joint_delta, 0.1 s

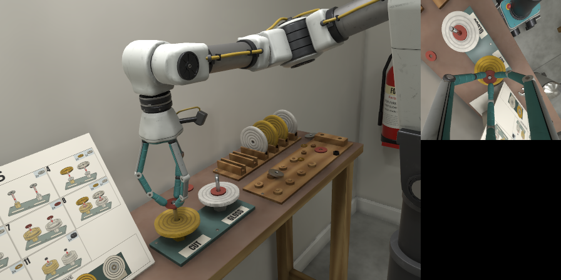R joints 67 -5 -87 95 67 -96 -22, 423 226 104, 0 0 -100, -50 87 0, 24, tips 0 -20 199, 15 8 199, -16 9 199. Torso joints 483. Base. Camera -158 565 515, 72 -57 -39, -65 -75 -10

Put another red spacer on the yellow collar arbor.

R500504501504500499500485t500502500i496498499m503499499 B500500500
